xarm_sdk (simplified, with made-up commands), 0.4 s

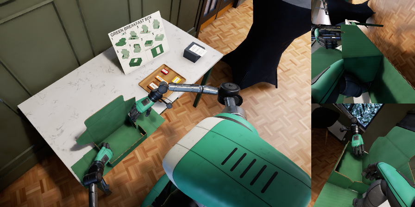R 463 -166 888, 8 22 -97, 33 92 23, 64, tips 15 7 124, 21 86 125, 4 85 125, -13 87 122, -27 90 109. L 515 101 806, 71 -10 -69, 14 99 0, 0, tips 19 -40 124, 25 -52 123, 9 -52 122, -13 -70 122, -27 -71 109. Base. Camera 96 207 1864, 31 -43 -85, -78 -62 3
right.set_servo_cartesian([462.7, -165.9, 887.6, 166.7, 0.1, 160.4])
right.set_gripper_position(563)
right.move_thumb(15.3, 7.2, 124.1)
right.move_index(21.0, 86.4, 124.9)
right.move_middle(3.6, 85.3, 124.6)
right.move_ring(-12.5, 86.7, 121.7)
right.move_little(-27.2, 89.7, 109.0)
left.set_servo_cartesian([514.6, 101.4, 805.6, -179.8, 46.0, 172.0])
left.set_gripper_position(0)
left.move_thumb(19.0, -40.2, 123.6)
left.move_index(24.6, -52.1, 122.7)
left.move_middle(8.6, -52.1, 122.2)
left.move_ring(-12.7, -69.6, 121.9)
left.move_little(-27.0, -70.6, 109.1)
base.move(0.0, 0.0, 0.0)

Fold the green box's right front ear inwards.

right.set_servo_cartesian([485.5, -195.2, 906.8, 161.7, -0.4, 151.3])
right.set_gripper_position(566)
right.move_thumb(15.2, 7.1, 124.1)
right.move_middle(3.7, 86.5, 124.7)
right.move_ring(-12.5, 87.0, 122.1)
right.move_little(-27.2, 89.6, 109.4)
left.set_servo_cartesian([514.3, 103.0, 792.9, -180.2, 45.4, 171.5])
left.move_thumb(26.3, -68.9, 109.1)
left.move_index(19.2, -36.1, 114.6)
left.move_middle(5.8, -43.1, 116.9)
left.move_ring(-12.7, -69.5, 121.8)
left.move_little(-27.1, -70.5, 109.1)
base.move(0.1, 0.2, 0.0)
